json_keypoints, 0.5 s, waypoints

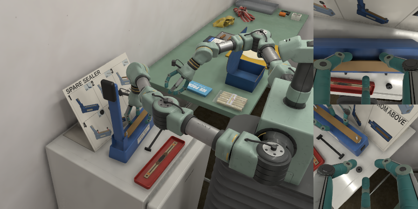R 542 -263 145, 44 42 -79, 28 -90 -33, 43, tips 0 -30 147, 26 15 146, -26 15 146. L 603 -48 88, -5 1 -100, 54 -84 -3, 64, tips 0 40 146, 35 -20 147, -35 -20 147. Base. Camera 102 903 968, 32 -74 -59, -90 -44 6
{"right": {"points": [488.4, -313.7, 239.4, 532.8, -234.3, 155.0, 550.5, -291.5, 134.3], "thumb": [0.0, -29.7, 146.7], "index": [25.8, 14.7, 146.4], "middle": [-25.7, 14.9, 146.4]}, "left": {"points": [608.5, -49.9, 208.2, 625.6, -84.1, 86.9, 580.3, -12.9, 89.8], "thumb": [0.0, 40.3, 146.3], "index": [34.9, -20.2, 146.8], "middle": [-34.8, -19.8, 146.8]}, "base": [0.0, 0.0, 0.000]}

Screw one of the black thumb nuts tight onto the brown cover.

{"right": {"points": [507.9, -271.1, 228.2, 521.7, -217.0, 117.3, 547.3, -275.2, 110.6], "thumb": [0.0, -30.0, 146.8], "index": [26.2, 14.8, 146.5], "middle": [-26.4, 14.8, 146.8]}, "left": {"points": [574.7, -40.3, 260.0, 594.6, -75.0, 139.4, 550.3, -4.1, 140.6], "thumb": [0.0, 39.8, 146.1], "index": [34.3, -20.0, 146.9], "middle": [-33.8, -19.8, 146.8]}, "base": [0.2, 0.0, 0.000]}
